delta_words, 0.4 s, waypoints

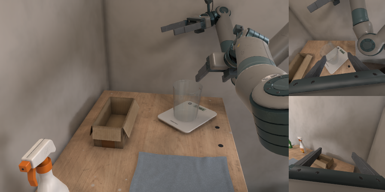R 110 239 1101, -93 18 -33, -31 13 94, 128. L 241 352 835, -14 67 73, 99 7 13, 90. Camera 582, 0 45 89, 100 0 0

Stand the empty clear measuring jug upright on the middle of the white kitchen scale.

done
